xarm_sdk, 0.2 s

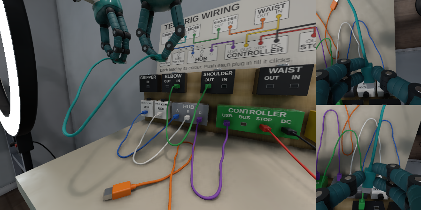R 454 -4 251, 14 2 -99, 31 95 6, 8, tips 0 -12 145, 12 13 146, -12 13 147. L 497 116 256, 5 -14 -99, 63 77 -8, 8, tips 0 12 144, 12 -13 146, -12 -13 147. Base. Head 0 9. Camera 189 1 170, 99 0 -16, 0 -100 0
right.set_servo_cartesian([454.3, -3.6, 251.4, 176.4, 7.2, 161.2])
right.set_gripper_position(55)
right.move_thumb(0.0, -12.2, 144.6)
right.move_index(11.5, 13.0, 145.8)
right.move_middle(-11.5, 13.0, 146.5)
left.set_servo_cartesian([497.5, 115.9, 255.6, -175.5, 7.0, 141.2])
left.set_gripper_position(54)
left.move_thumb(0.0, 12.4, 144.2)
left.move_index(11.5, -12.7, 145.7)
left.move_middle(-11.5, -12.6, 146.7)
base.move(0.0, 0.0, 0.0)
head.move(0.1, 9.3)

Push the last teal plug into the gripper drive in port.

right.set_servo_cartesian([454.2, -4.9, 251.4, 176.2, 7.1, 161.2])
right.set_gripper_position(0)
right.move_thumb(0.0, 6.0, 135.4)
right.move_index(11.5, -1.0, 139.7)
right.move_middle(-11.5, -3.0, 139.5)
left.set_servo_cartesian([497.3, 114.6, 255.9, -175.7, 6.8, 141.2])
left.set_gripper_position(0)
left.move_thumb(0.0, -6.4, 135.1)
left.move_index(11.5, 2.0, 139.6)
left.move_middle(-11.5, 5.5, 138.7)
base.move(1.1, 2.9, 1.3)
